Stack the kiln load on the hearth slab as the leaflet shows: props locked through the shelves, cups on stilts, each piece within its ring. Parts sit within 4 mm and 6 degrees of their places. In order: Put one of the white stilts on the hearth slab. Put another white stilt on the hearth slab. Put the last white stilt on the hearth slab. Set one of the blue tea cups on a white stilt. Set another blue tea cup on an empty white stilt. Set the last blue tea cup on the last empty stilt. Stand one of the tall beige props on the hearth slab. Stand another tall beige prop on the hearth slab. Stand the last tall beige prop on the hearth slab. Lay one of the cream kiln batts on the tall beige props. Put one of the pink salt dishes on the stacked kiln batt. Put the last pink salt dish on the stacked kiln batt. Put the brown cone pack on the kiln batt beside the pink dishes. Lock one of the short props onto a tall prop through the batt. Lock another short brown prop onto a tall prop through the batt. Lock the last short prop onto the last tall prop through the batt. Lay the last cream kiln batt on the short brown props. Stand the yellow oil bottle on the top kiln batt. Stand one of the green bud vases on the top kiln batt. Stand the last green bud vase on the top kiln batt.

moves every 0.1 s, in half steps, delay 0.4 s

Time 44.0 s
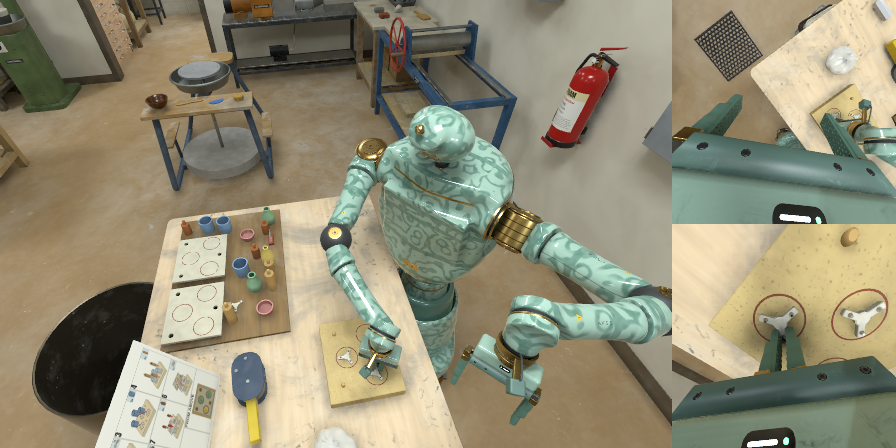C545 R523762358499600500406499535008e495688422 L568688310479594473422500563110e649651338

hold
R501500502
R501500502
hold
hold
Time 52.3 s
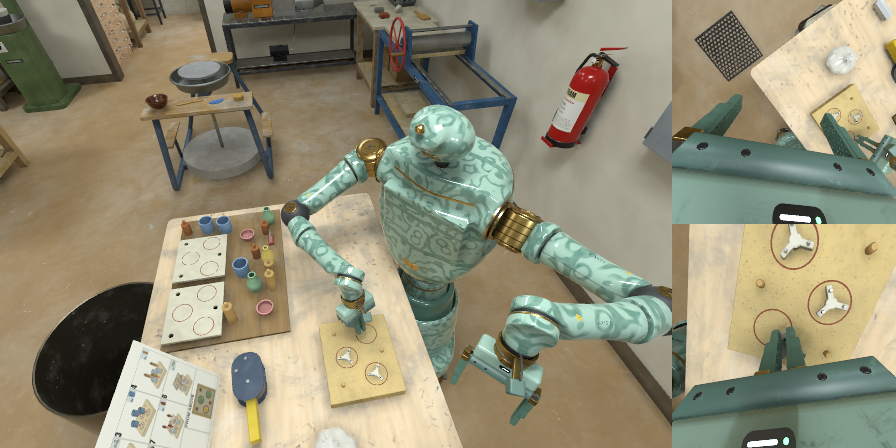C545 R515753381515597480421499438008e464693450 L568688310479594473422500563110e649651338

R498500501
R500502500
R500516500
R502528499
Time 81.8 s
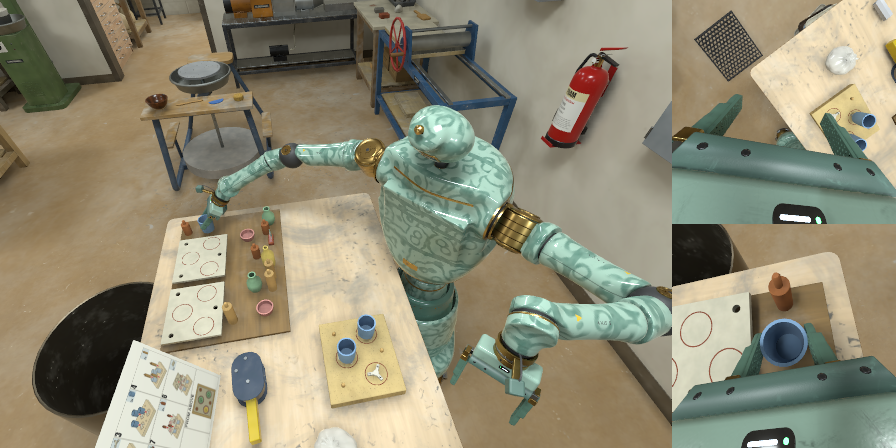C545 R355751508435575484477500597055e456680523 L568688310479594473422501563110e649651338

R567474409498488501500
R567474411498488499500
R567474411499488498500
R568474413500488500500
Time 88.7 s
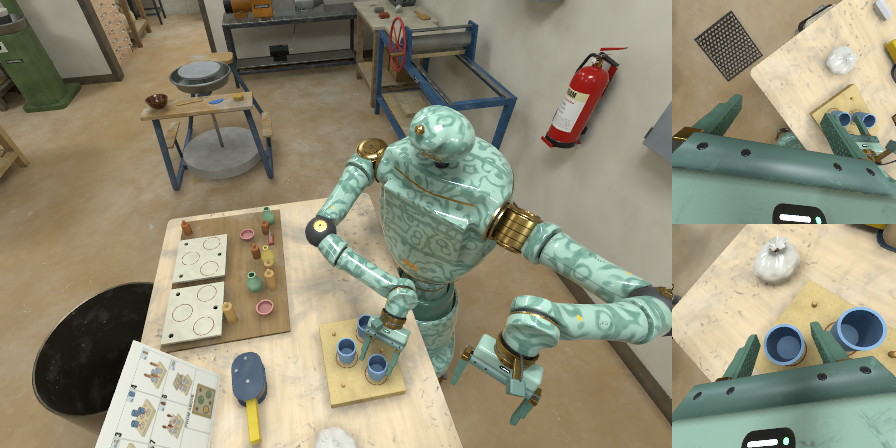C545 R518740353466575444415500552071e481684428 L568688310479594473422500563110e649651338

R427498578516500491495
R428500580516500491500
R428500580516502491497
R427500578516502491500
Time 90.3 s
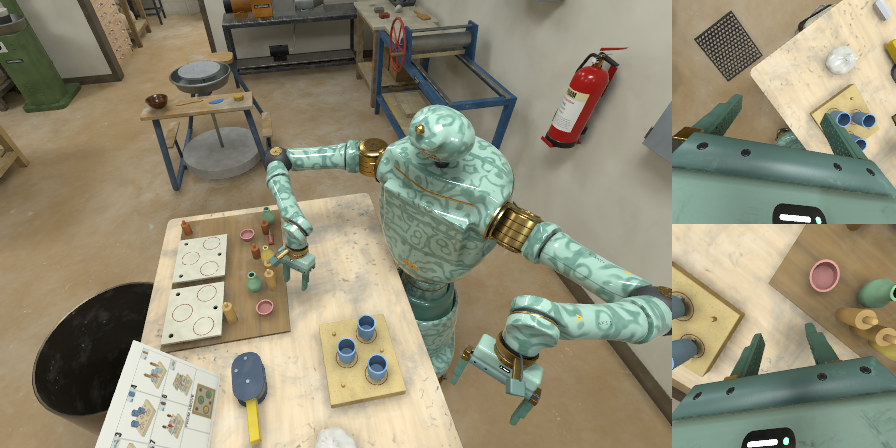C545 R458735417489597480414501552057e448671495 L568688310479594473422500563110e649651338

R432502573514500492500
R445506560513500494500
R463506543509500495500
R483504520
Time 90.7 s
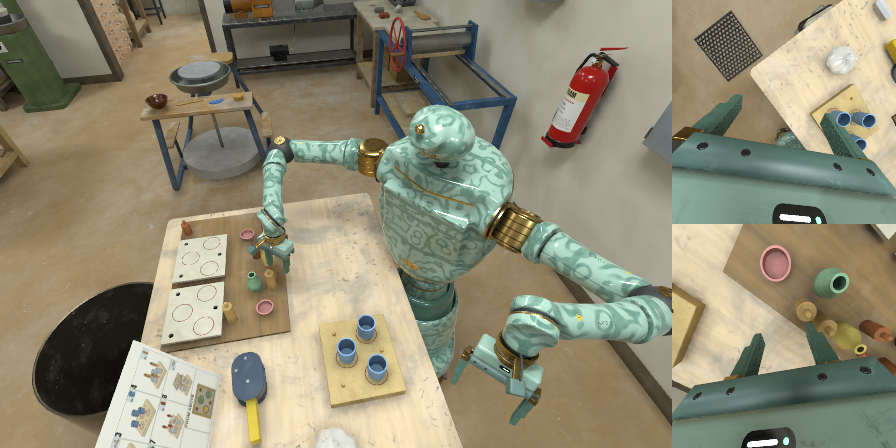C545 R441735436496600493415500552057e451669511 L568688310479594473422500563110e649651338

R495500506
hold
hold
hold
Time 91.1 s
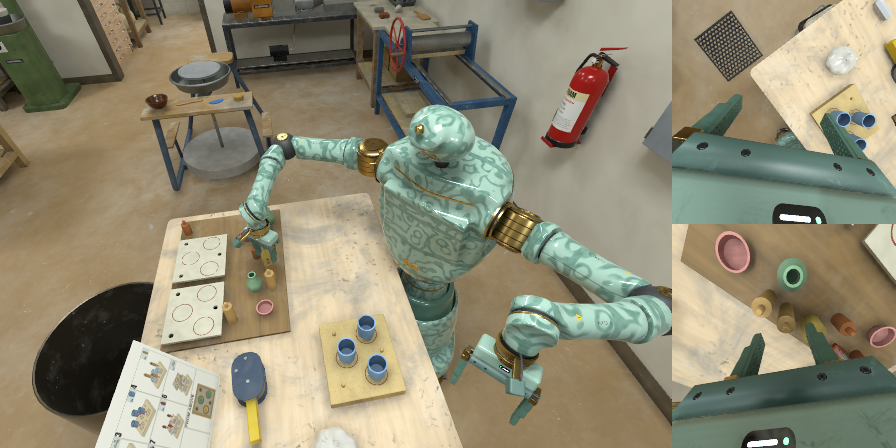C545 R432736446501600499414501552057e452669515 L568688310479594473422500563110e649651338

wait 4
R502526501e498500494
R503552503502500501500
R501558502
R502554501
R501542502498500501500
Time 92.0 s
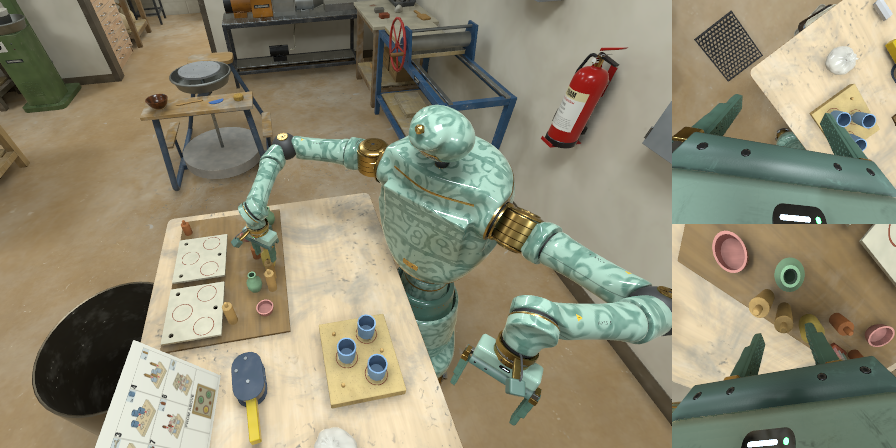C545 R433738446500600500415500552057e452669514 L568688310479594473422500563110e649651338

R500528500
R500514500
hold
hold
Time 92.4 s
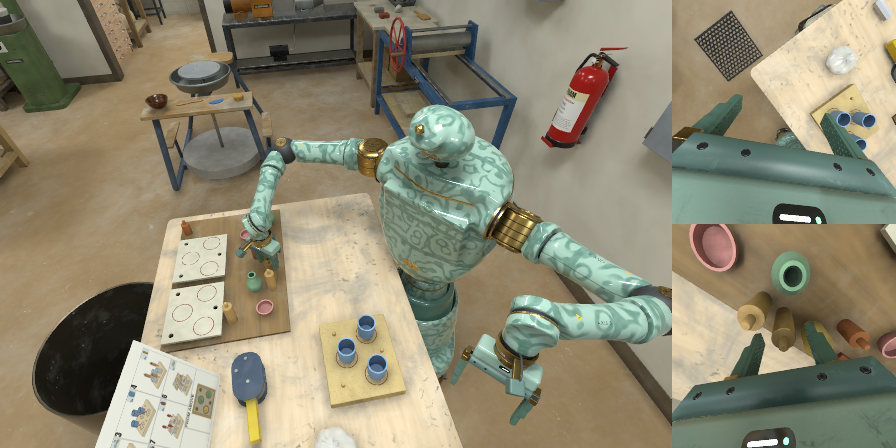C545 R433750446500600500415500552057e451673512 L568688310479594473422500563110e649651338

R501498502500500500460
R500498500500500500460
R500498500500500500460
R502500499500500500490
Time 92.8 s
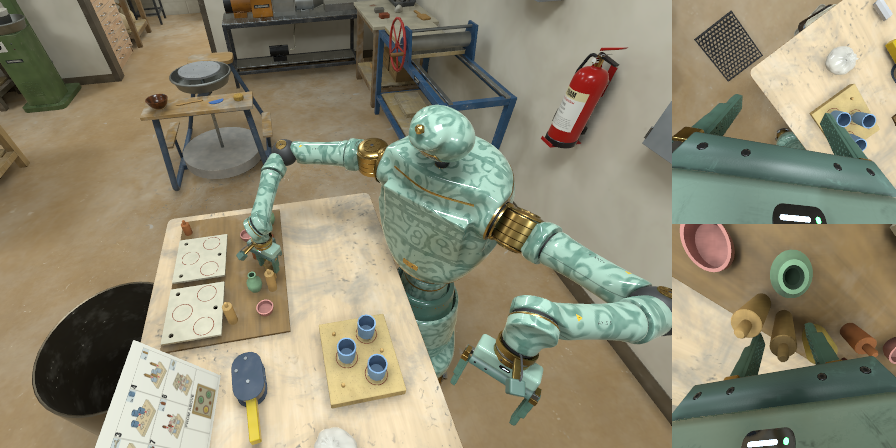C545 R433752446500600500414500552057e451674512 L568688310479594473422500563110e649651338

R502500501500500500490
R502500501500500500490
hold
R500500500
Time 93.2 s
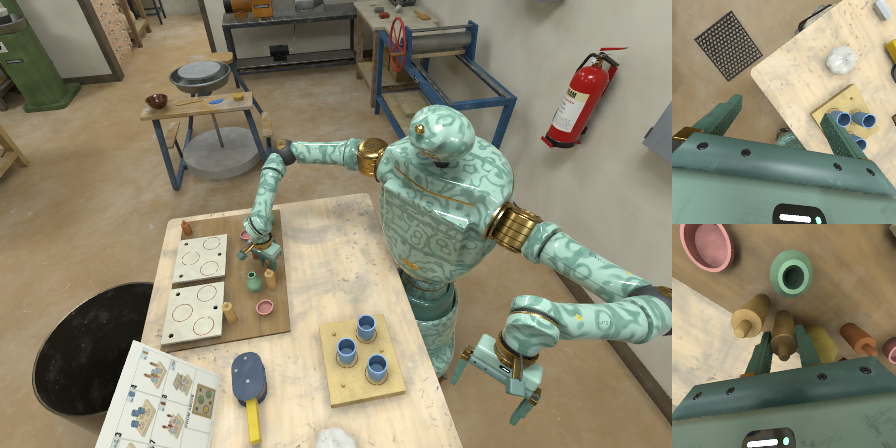C545 R433752446500600500415500552031e451674512 L568688310479594473422500563110e649651338

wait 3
R500470500
R500436500
R501408502
R502394501
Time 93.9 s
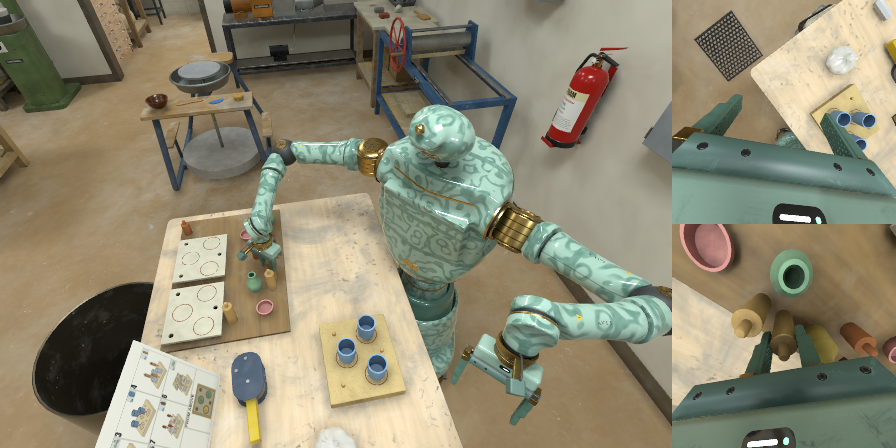C545 R433752446500600500415499552031e451674512 L568688310479594473422500563110e649651338

R507392494
R516398485
R545430463
R571466445
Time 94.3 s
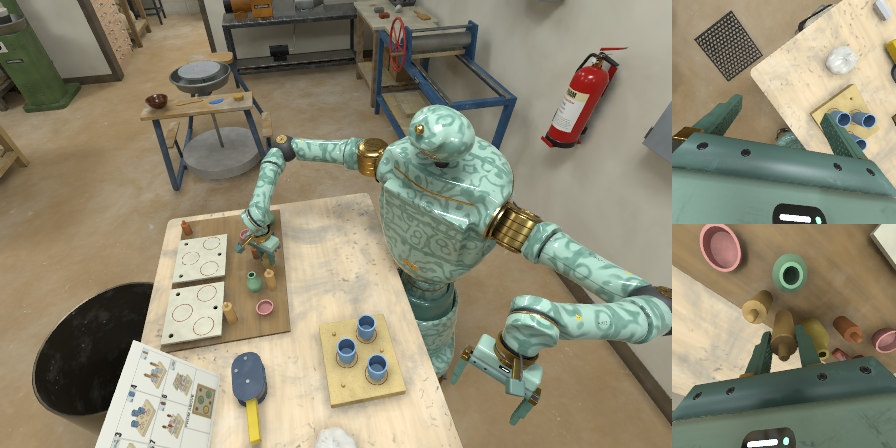C545 R433737446499600500415500552031e452668515 L568688310479594473422500563110e649651338

R584488433
R586498432e488482431
R584502433
R584500433
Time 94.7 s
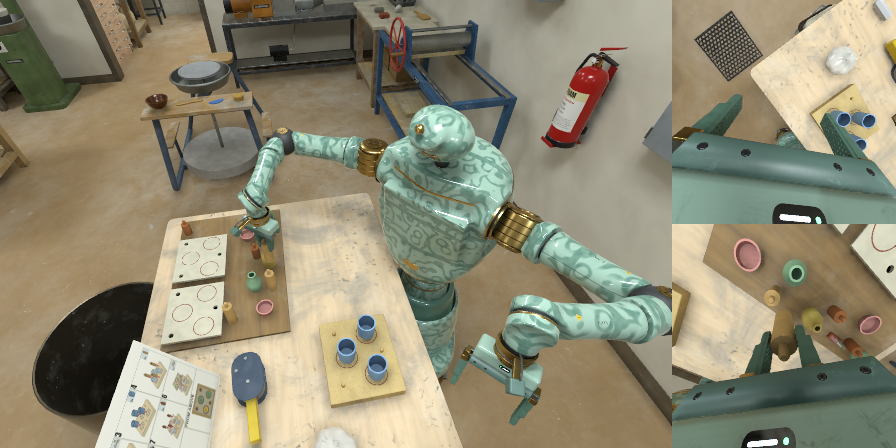C545 R440719440499600500415499552031e450663510 L568688310479594473422501563110e649651338

R586500432
R586502432
R586502432
R586502432500500500500
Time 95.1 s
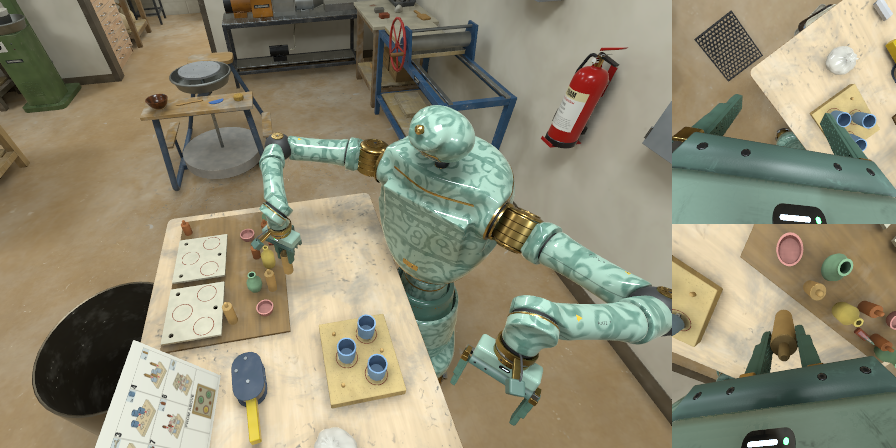C545 R458719425499600500415499552031e448660494 L568688310479594473422501563110e649651338

R584500433
R584500433
R584502431
R586502430
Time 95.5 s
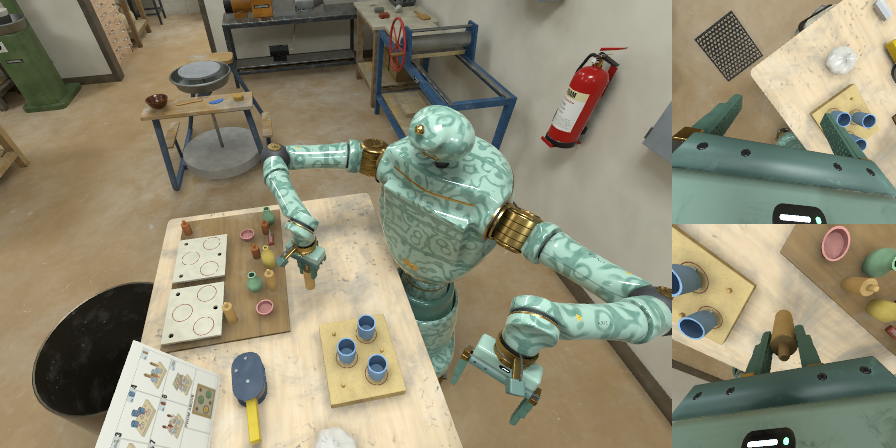C545 R477720410499600500415499552031e450657473 L568688310479594473422501563110e649651338

R588500430
R586500430
R586502430e563512418
R582506434e566516426
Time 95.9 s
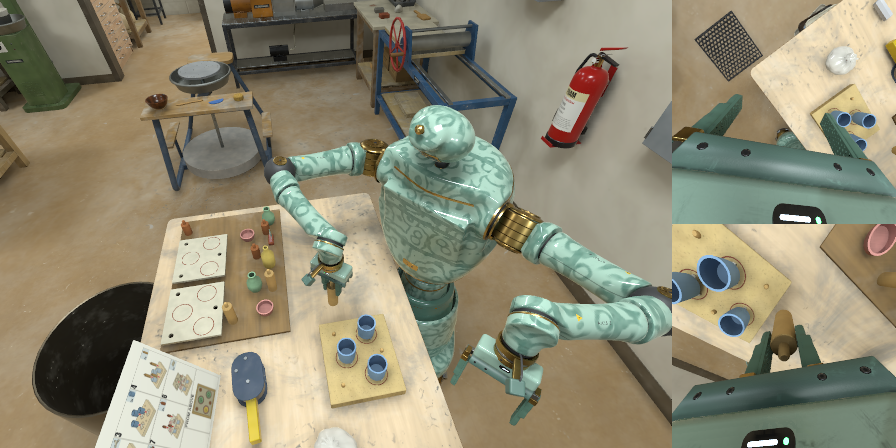C545 R495721395499600501415499552031e459655452 L568688310479594473422501563110e649651338

R574528440
R564550449
R543554464
R525546478
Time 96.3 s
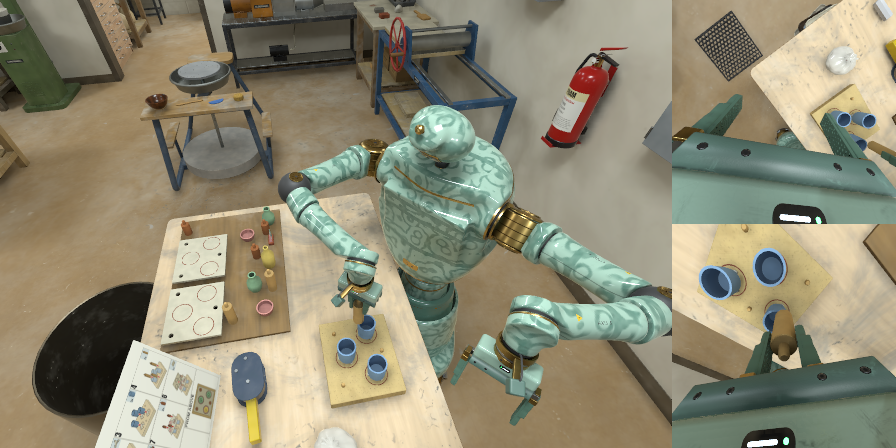C545 R514722380499600501415499552031e473656434 L568688310479594473422501563110e649651338

R510526491
hold
hold
hold
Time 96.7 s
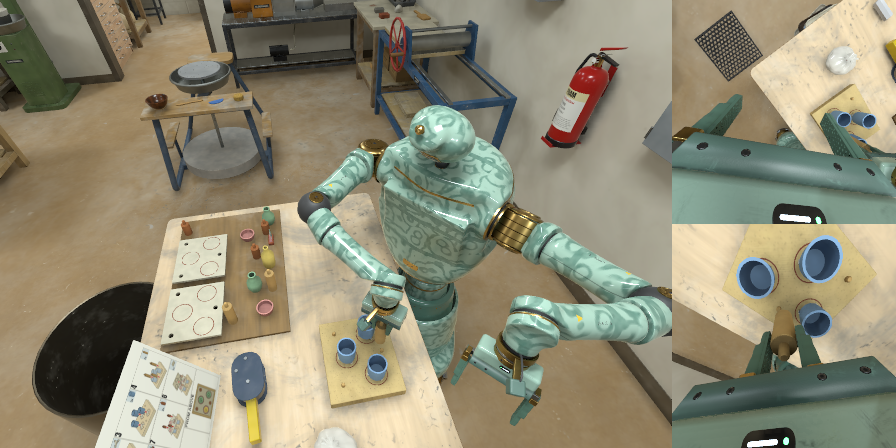C545 R526732370499600501415499552031e483664425 L568688310479594473422500563110e649651338

hold
hold
hold
R498498501
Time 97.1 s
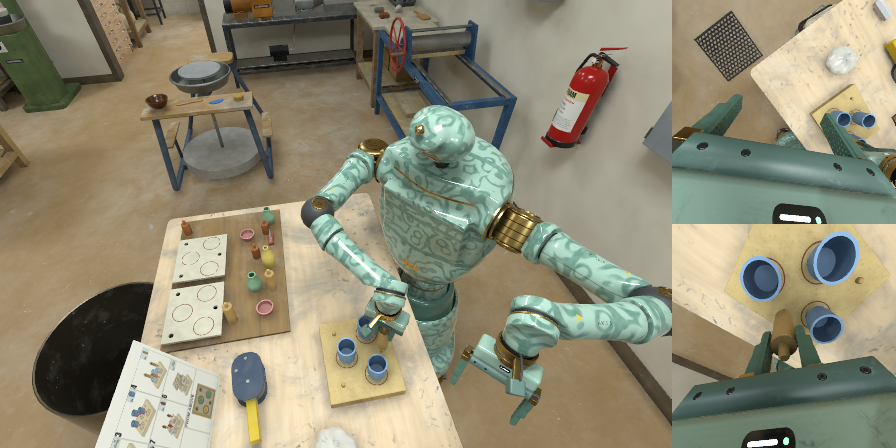C545 R527734369500600500415500552031e483665425 L568688310479594473422500563110e649651338

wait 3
R504518505
R505538509
R504542505
R501538502
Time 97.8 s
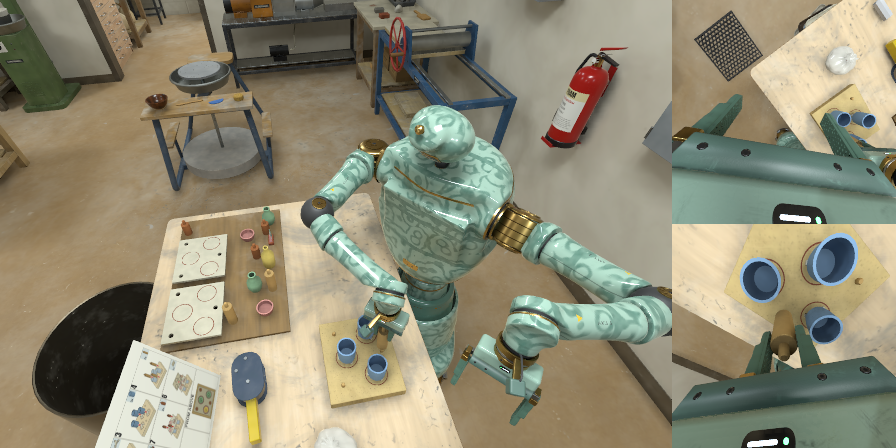C545 R527734369500600500415500552031e483665425 L568688310479594473422500563110e649651338

R501530502
R502520501
R501510502
R501502502
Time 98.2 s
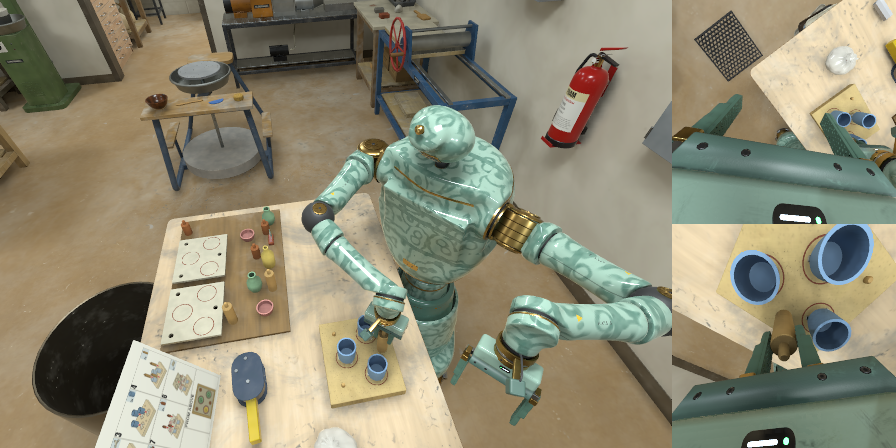C545 R527743370499600500415499552031e483671425 L568688310479594473422500563110e649651338

hold
hold
R500500500500500500516
hold
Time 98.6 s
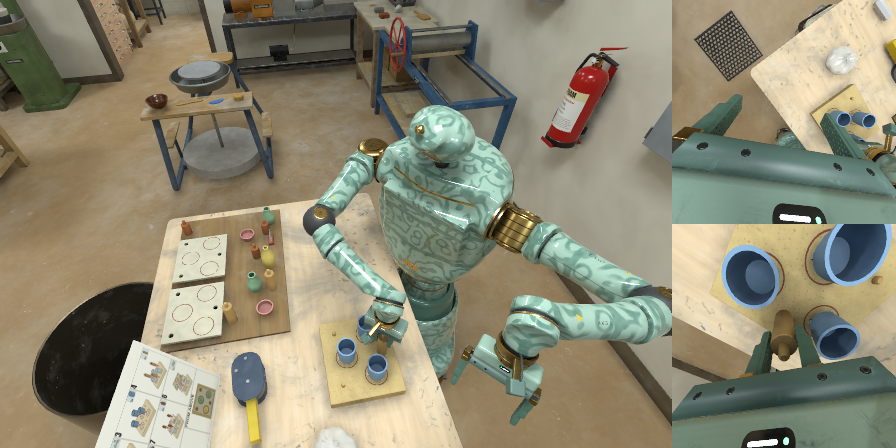C545 R527746370499600500415500552031e484673425 L568688310479594473422500563110e649651338

hold
hold
hold
hold
R501472502
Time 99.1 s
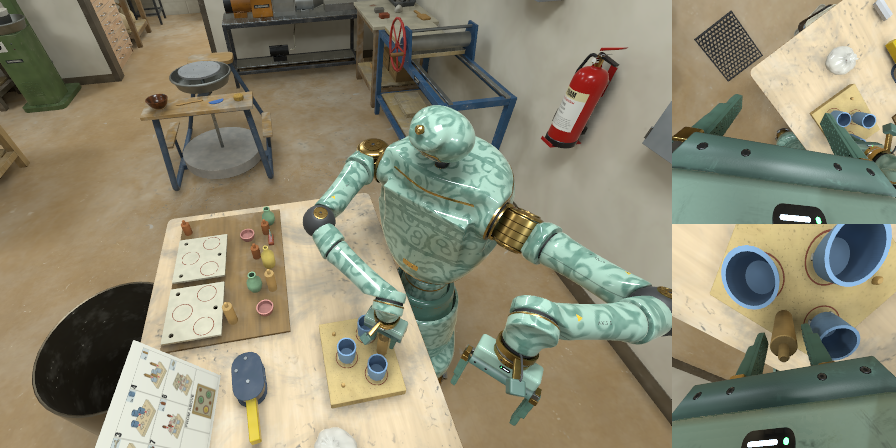C545 R527746370499600500415500552047e484673425 L568688310479594473422500563110e649651338

R497442503
R484424511
R468426524
R443454540
R424484552502500499503
R413500559
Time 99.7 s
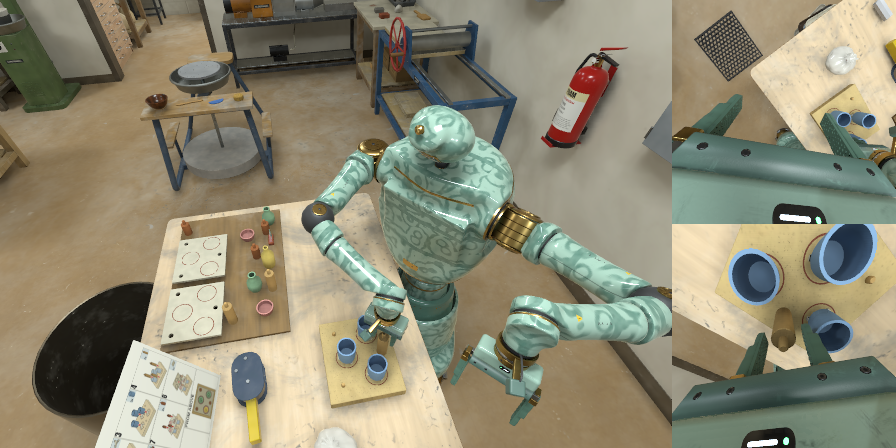C545 R527740370499600500415500552047e483669425 L568688310479594473422500563110e649651338

R412504562
R414506561
R414506561502500499504e447512581
R414506561e451516586
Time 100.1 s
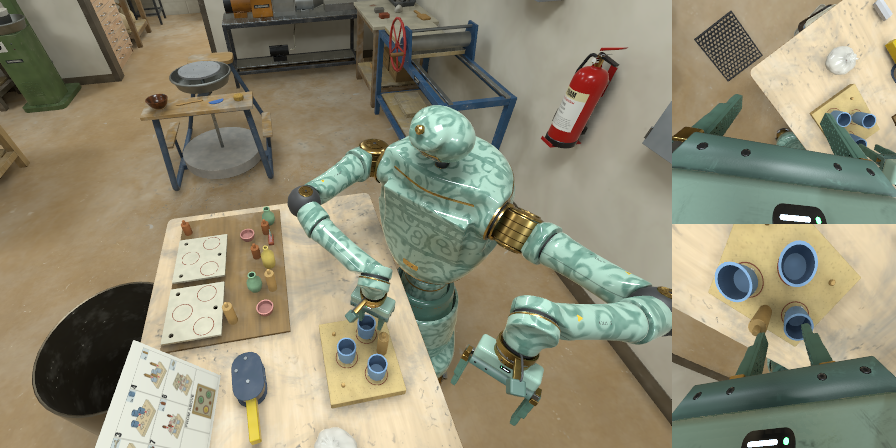C545 R516729378500600499415500552051e472661434 L568688310479594473422500563110e649651338

R414506561
R414508561
R413506559
R414506561500500500500
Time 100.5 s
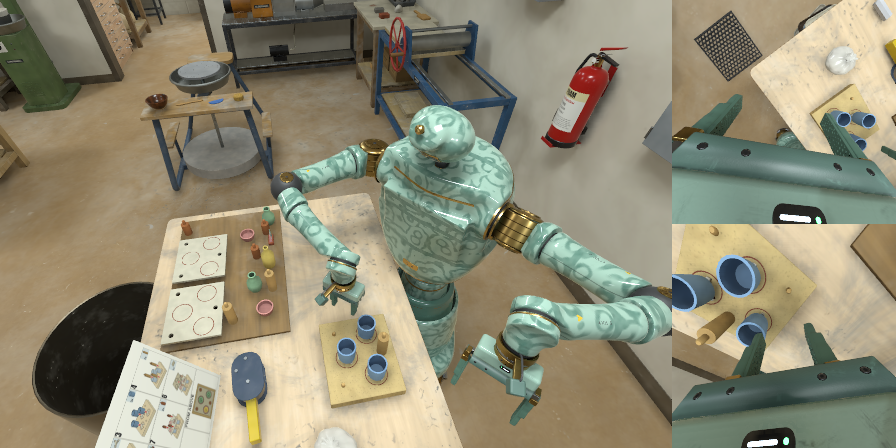C545 R494731393500600500415500552054e456663456 L568688310479594473422500563110e649651338

R416506561
R415506559
R413504559
R415504559
